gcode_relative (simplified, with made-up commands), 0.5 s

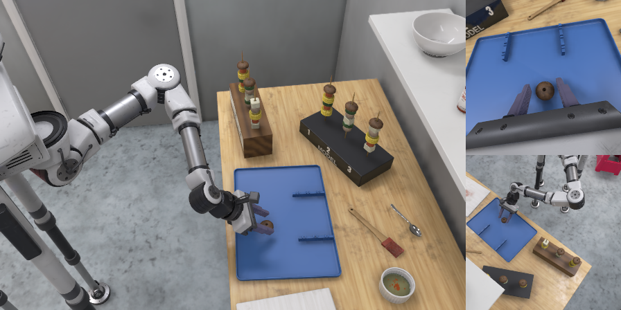R 662 -309 32, 65 -28 -71, -39 -92 1, 50. Base. Camera 277 -837 1044, 33 58 -74, 84 -54 -5

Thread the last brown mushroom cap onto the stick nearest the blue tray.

G91 G1 X0.2 Y0.3 Z-8.0 A0.0 B0.0 C0.0 S47.2
